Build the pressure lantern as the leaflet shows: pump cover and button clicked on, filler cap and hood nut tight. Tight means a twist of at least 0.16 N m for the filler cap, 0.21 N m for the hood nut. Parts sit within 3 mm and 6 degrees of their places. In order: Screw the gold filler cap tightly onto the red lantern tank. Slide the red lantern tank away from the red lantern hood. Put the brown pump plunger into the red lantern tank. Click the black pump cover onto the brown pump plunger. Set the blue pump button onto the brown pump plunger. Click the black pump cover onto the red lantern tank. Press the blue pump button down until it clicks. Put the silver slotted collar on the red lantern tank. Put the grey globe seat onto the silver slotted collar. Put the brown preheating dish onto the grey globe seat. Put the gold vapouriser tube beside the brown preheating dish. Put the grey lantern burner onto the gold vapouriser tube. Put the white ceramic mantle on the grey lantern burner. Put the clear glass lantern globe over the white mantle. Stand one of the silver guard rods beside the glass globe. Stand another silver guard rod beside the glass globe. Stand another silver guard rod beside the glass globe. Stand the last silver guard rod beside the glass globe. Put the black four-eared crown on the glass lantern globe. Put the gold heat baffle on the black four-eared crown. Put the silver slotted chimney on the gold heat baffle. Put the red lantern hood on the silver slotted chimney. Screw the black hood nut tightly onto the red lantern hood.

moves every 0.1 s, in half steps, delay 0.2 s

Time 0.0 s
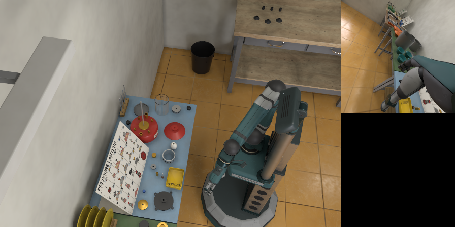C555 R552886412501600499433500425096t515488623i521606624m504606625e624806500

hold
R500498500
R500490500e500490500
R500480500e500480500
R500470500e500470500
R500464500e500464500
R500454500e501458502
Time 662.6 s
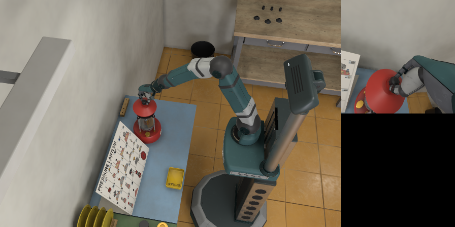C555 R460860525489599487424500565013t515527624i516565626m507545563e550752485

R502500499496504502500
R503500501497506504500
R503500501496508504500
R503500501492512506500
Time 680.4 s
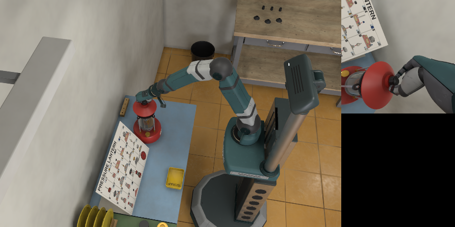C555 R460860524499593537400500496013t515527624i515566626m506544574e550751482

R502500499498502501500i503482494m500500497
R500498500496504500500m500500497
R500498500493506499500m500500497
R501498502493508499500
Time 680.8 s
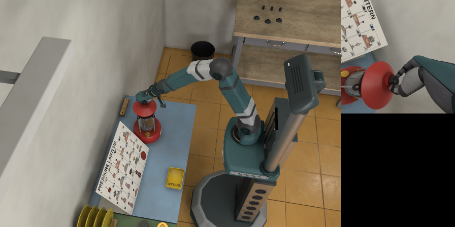C555 R460861524499593537400500497012t515527624i515565625m506544570e550751482

R501498502491512500500t502517495m500500497
R501498502489514501500
R501498502489514501500m500500497
R501498502489514501500
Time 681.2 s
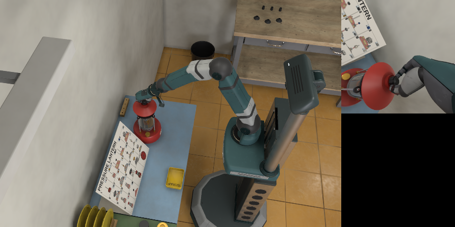C555 R460861524501595531400500504012t514527624i515565625m506544567e549752483

R502498504489514501500t503517495m500501497
R502498504489512501500
R501498502492512502500
R501498502494508501500
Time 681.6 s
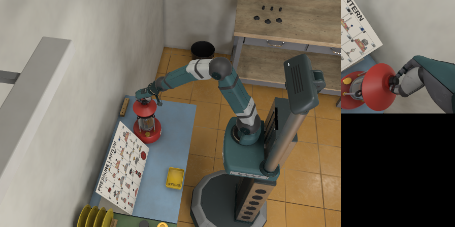C555 R460860524503597523401500513012t515528624i515565625m506545563e549752483

R501498502496506500500
hold
R502500499498502501500
hold
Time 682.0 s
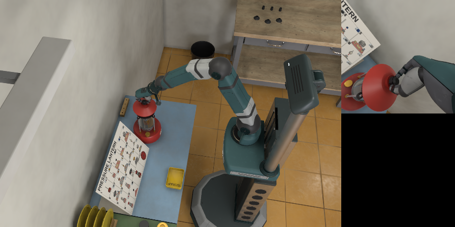C555 R460860524504598519402500519012t515527624i515565625m506545563e549752484

hold
R501498502500502500500
R501498502498504501500
R501498502496506500500
R501500502492510502500
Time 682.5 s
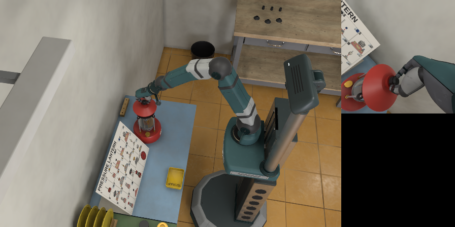C555 R460860524504598519402500519012t515528624i515565625m506545563e549752484

R501500502490514503500
R501498502490514503500
R501498502490514503500
R501498502490516503500
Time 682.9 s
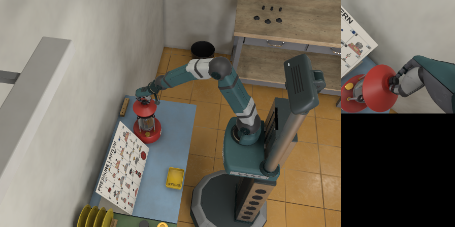C555 R460860524503599514403500526012t515527624i515565625m506545563e549752484

R501498502490514503500
R501500502493512504500
R503500501495510503500
R503498501496506502500
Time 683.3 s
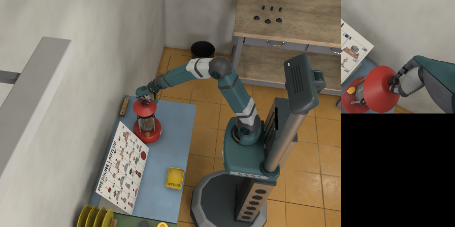C555 R460860525503600506407500535012t515527624i515565625m506545563e549752484

hold
hold
hold
hold
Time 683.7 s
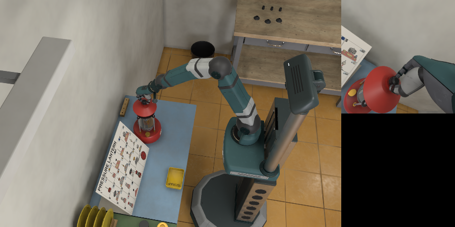C555 R460860525501600504408500540012t515528624i515565625m506545563e549752484

hold
R500500500498502501500t504517495
R500500500496504502500
R503498501496506502500
R503500501495508503500
R503500501493512504500
R503498501491514504500
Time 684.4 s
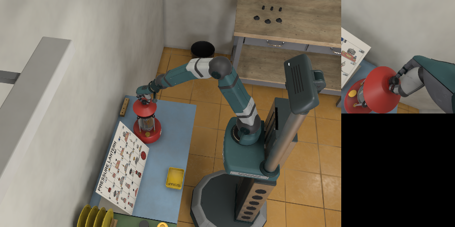C555 R460860525501600502409500542012t516527624i515565625m506545563e549752485

R501500502491514504500
R503500501491514504500
R503500501491514504500
R503500501491514504500
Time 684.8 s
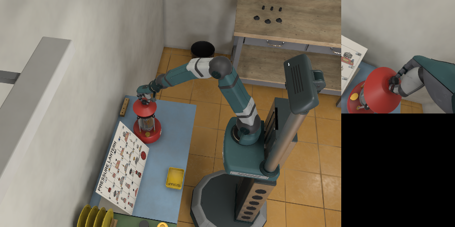C555 R460860525498600497413500550012t516527624i515565625m506545563e549752485

R503500501492514506500
R502500499494512505500
R502498499495508503500
R500498500496504502500t501517495
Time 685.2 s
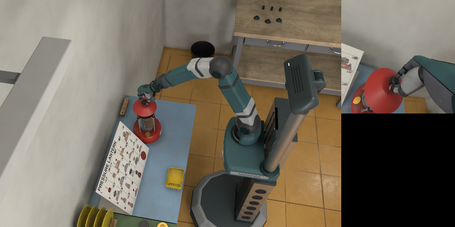C555 R460861525494599491419500558012t517528624i515565625m506545562e550752485

hold
hold
R500500500500500500500
hold
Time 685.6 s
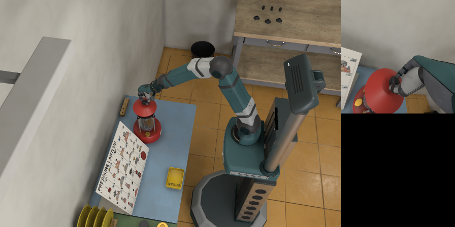C555 R461860525492599489421500561012t516528624i515565625m506545562e550752485

hold
R502500499498502501500
R502500499497506504500
R502500499494510505500
R503500501492512506500
R503500501492514506500
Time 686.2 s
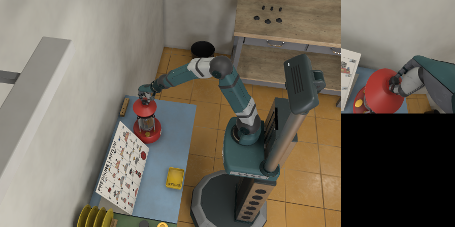C555 R461861525490599488422500563012t516528624i515565625m506545562e550752485

R503500501490514507500
R503500501491516509500
R503500501491514509500
R503500501493514508500
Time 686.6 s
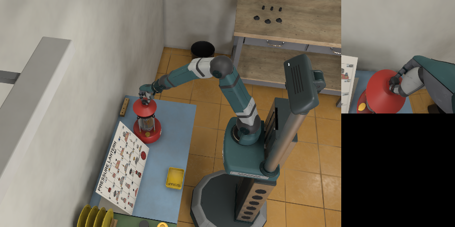C555 R461861525484597484429500570012t515528624i515565625m506545562e550752485

R503500501495510507500
R503500501496508504500
hold
hold
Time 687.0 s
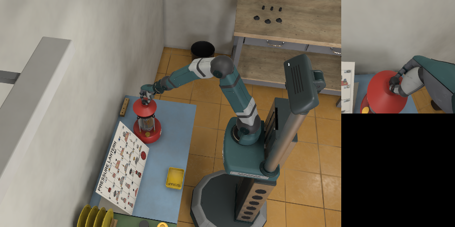C555 R461861525477595481435500576012t515528624i515565625m506545562e551751485

R500500500498502501500
R502500499499504503500
R502500499497506504500
R503500501496508506500
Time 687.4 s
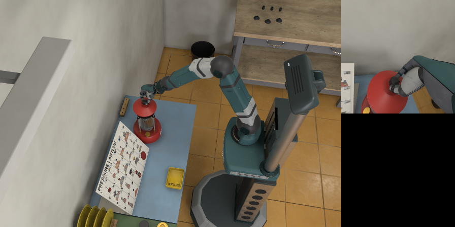C555 R461861525476595480437500577012t515528624i515565625m506545562e551751485

R503500501493512508500
R503500501494512510500
R503500501494512510500
R504500500492512511500
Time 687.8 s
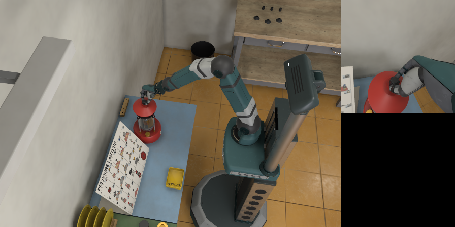C555 R461861525470593479442500581012t515528624i515565625m506545562e551751485

R503500501494512510500
R503500501495510509500
R503500501496508506500
R502500499497504504500
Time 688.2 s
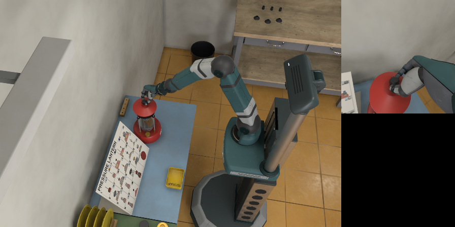C555 R461861525462590477448500586012t515528624i515565625m506545562e552751485

hold
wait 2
Rt504517496
hold
hold
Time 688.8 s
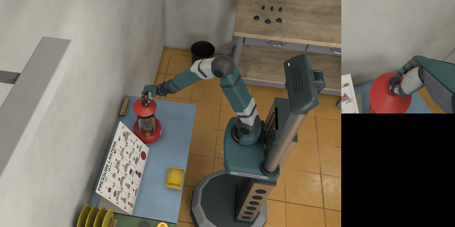C555 R461861525460589477450500587012t515528624i515565625m506545562e552751485

Rt501509498i501491498
R500498500t499500500i500499500
R500496500t499498500i500502500
Rt500496500i500504500
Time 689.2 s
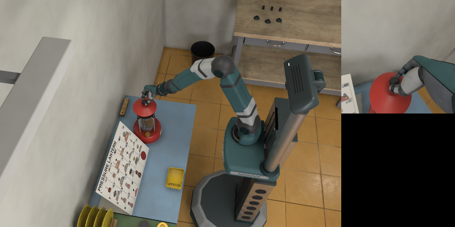C555 R461861525460589477450500587013t516527624i515565626m506545562e552751485

R500500500501498497500t500493499i500508499m500500502
R500502500502494495500t500493500m500499507
R497502499506488490500t500496500m500498508
R496500500511482486500i500501500m500499508
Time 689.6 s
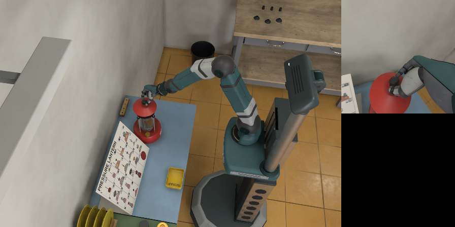C555 R461860525461589477450500586021t515522624i515571625m506545564e552751485

R496498500514476482500m500500505
R495498498514472480500m500500503
R495498498517470480500m500500502
R495498498517468480500
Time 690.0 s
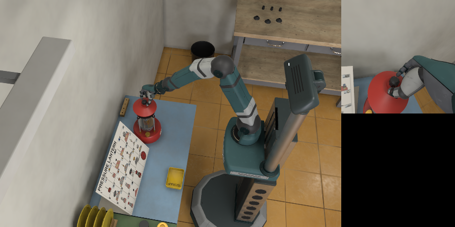C555 R461861525474594480438500579024t515519624i515574625m506543573e551751485

R496498497518468482500
R496498496517468485500
R496498496518470487500
R496498496519468488500
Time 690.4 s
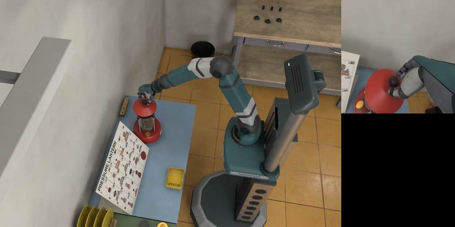C555 R461860525490599488422500563024t515519624i515574625m506543574e550752485

R498500496519468488500
R498500496520468490500
R498500496521468492500
R497500495521468492500
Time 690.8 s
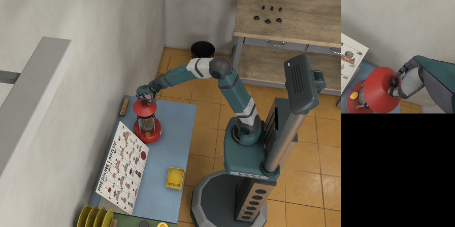C555 R461860525500600500410500544024t515519624i515574625m506543574e549752485

R499500494521468494500
R499500494521468494500
R502500495522468496500
R500500496523470497500
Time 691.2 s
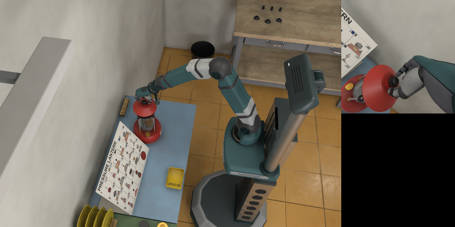C555 R460860524503599516403500523024t515519624i515574625m506543574e549752484

R502502495524470499500
R502502495524470499500
R502502495524474499500
R501500497521478501500
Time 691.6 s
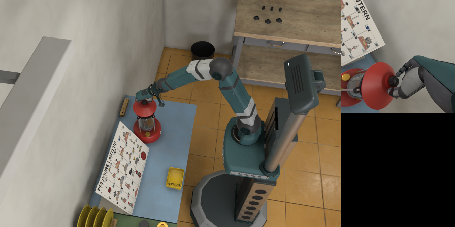C555 R460860524500594533400500501024t515519624i515574625m506543574e549751483

R501502497516484501500
R501500497512490501500
hold
R500500500503498501500
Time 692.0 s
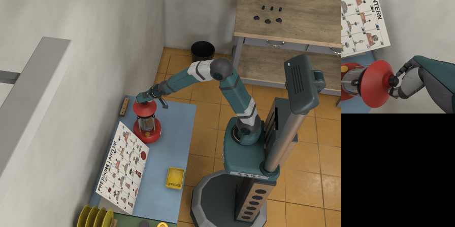C555 R460860524494589545401500487024t515519624i515574625m506543574e550751482

hold
hold
Rt500505500i500496500
hold
Rt500505500i500496500
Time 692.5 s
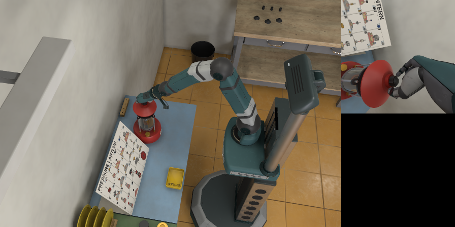C555 R460860524493588547401500485024t515519624i515574625m506543574e550751482

Rt500504500i500496500
Rt500504500i500496500
Rt500504500i500496500
Rt500501500i500501500
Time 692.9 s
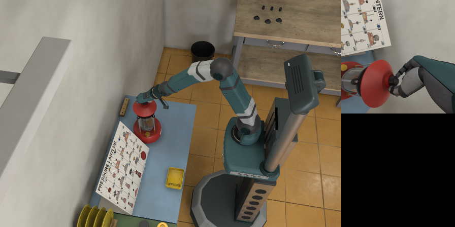C555 R460860524493588547401500485017t515525624i515570625m506543574e550751482

Rt501506499i501495499m500500499
Rt501511497i502489497m500500497
Rt501515496i502485496
Rm500500497
R500500500497502499500t501515496i501485496m500500497
R500500500496504500500t502516496m500500497
R500498500493506499500m500500497
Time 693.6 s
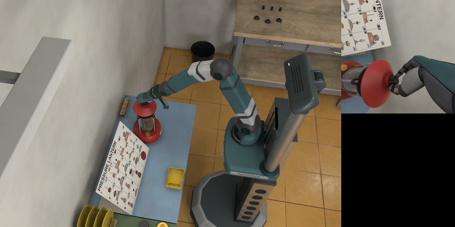C555 R460860524493588547401500485013t515528624i516567625m506543571e550751482

R501498502491508500500m500500497
R499498503488512499500t503517495i503485496m500500497
R499498503488514499500m500500497
R499498503487514500500m500500497
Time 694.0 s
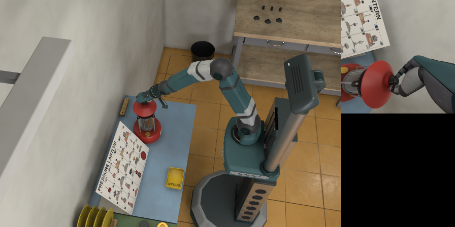C555 R460860524496590542400500490012t514528624i515567625m507543567e550751482

R499498503487514500500m500501498
R499500503488514499500
R499500503488514499500
R499498503487514500500
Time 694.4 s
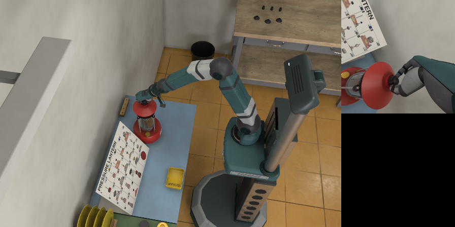C555 R460860524500594534400500500013t514528624i516567625m507544563e550751482

R499498503487516502500
R499500503487516502500
R501500502489514501500
R501500502489514501500
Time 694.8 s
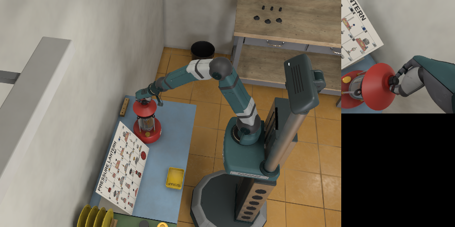C555 R460860524502597526401500511013t514528624i516567625m507544563e549752483

R499500503491512500500t505516495m500501499
R501500502494510501500
R501500502496506500500
hold
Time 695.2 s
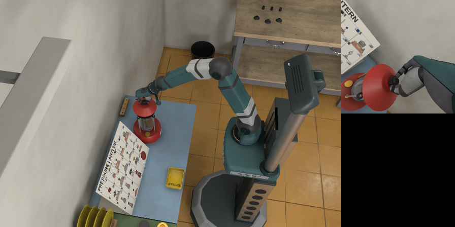C555 R460860524504598518402500519013t514528624i516566625m507545563e549752484

hold
R500500500498502501500
R500500500496504502500
R500500500494508501500
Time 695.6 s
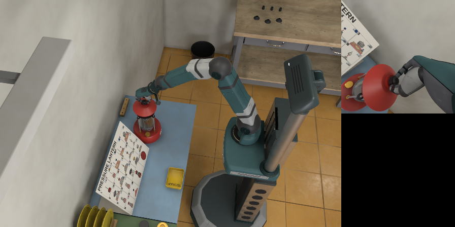C555 R460860524504598517402500521013t515528624i516567625m507545562e549752484

R501500502492510502500
R501500502490514503500
R501498502490514503500
R501500502490516503500
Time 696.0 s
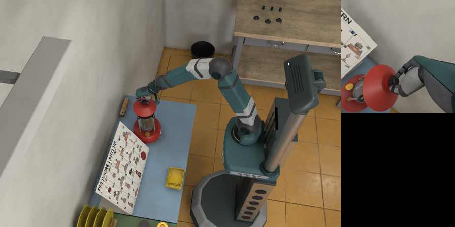C555 R460860525503599513404500527013t515528624i516567625m507545562e549752484

R501500502488516504500
R501500502488516504500
R501500502489516505500t505517495
R501500502489516505500
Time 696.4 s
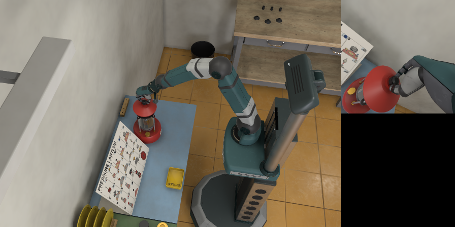C555 R460860525502600505407500537013t514528624i516567625m507545562e549752484

R501500502491516504500
R501500502491516504500
R501498502489516505500
R501500502491514504500
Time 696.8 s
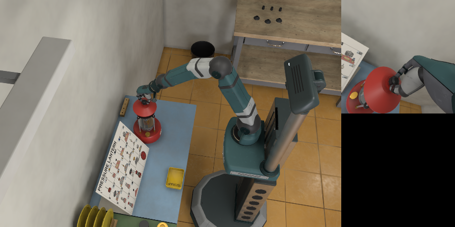C555 R461860525499600498412500547013t514528624i516566625m507545562e549752485

R501500502493512504500t507517496i501485496
R500500500495510503500
R500500500496506502500
R500500500498504501500
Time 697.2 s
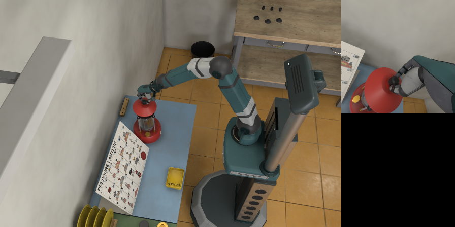C555 R461860525495600493417500555013t514528624i516566625m507545562e550752485

hold
hold
R500500500498502501500
R500500500499504503500
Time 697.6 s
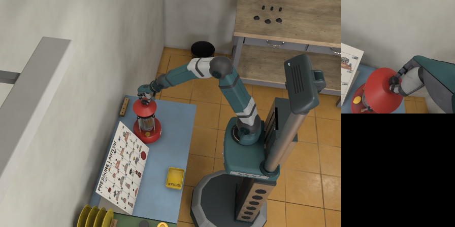C555 R461860525494599492418500557013t515528624i515566625m507545562e550752485

R500500500497506504500
R500500500496510504500
R498500501492512506500
R500500500492514506500
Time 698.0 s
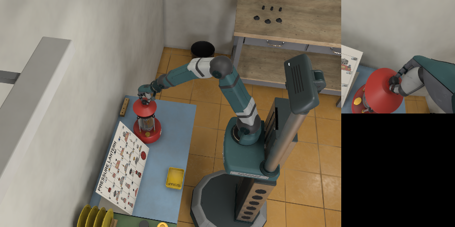C555 R461860525492599490420500560013t515528624i515567625m507545562e550752485

R501500502492514506500
R501500502492514506500
R501500502491516509500
R500500500491516509500
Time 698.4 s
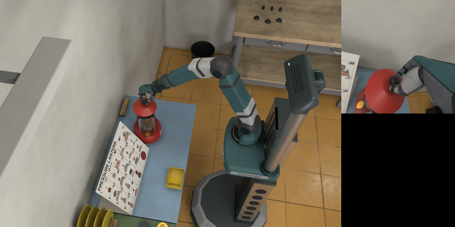C555 R461860525487598486426500567013t515528625i515566625m507545562e550752485

R500500500491514509500
R501500502493514508500
R501500502493514508500
R501500502493514508500
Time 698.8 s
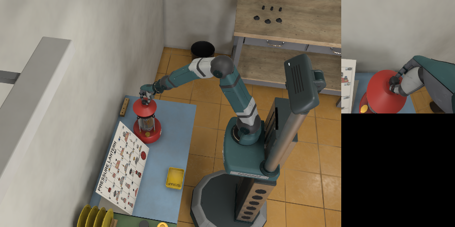C555 R461860525480596482433500574013t515528625i515566625m507545562e551751485

R501500502494512510500
R501500502495510509500
R500500500496508506500
R500500500497506504500
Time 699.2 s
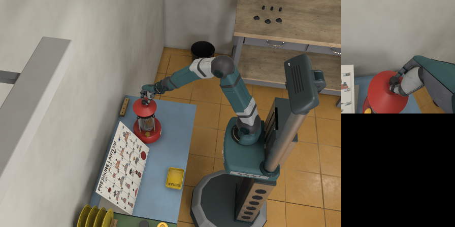C555 R461860525472594479439500580013t515528625i515566625m507545562e551751485

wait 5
Rt503508498i501493498
R499498503t499500500i500499500
R499496503t500498500i500502500
Rt500496500i500504500
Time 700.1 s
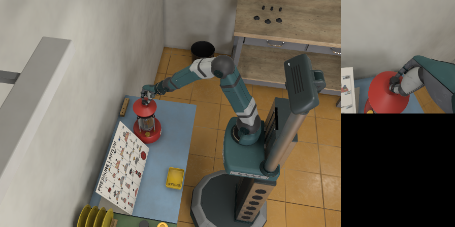C555 R461860525470593479442500581013t516528625i515567625m507545562e552751485

R500500500501498497500t501493500i500508500m500499503
R500502500502494495500t500493499i500506500m500499506
R497502499506488490500t500496500i500503500
R497500499510482488500m500500506
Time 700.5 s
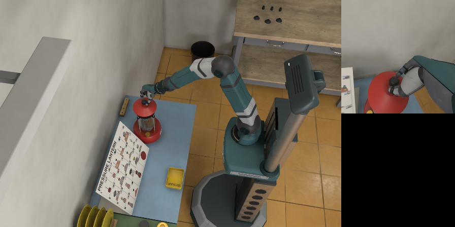C555 R461860525471593479441500581022t515522625i515572625m507545564e552751485

R496500497514476484500m500500506
R496498497516472483500t500501500
R495498498517470485500m500499503
R496498497517470485500
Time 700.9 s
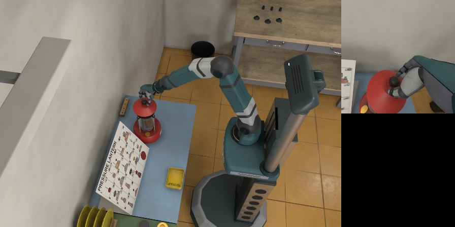C555 R461860525482597483430500572025t515519625i515574625m507544572e551751485

R496500496518468487500
R496500496518468487500
R496500496519468488500
R498500496520470490500m500500501
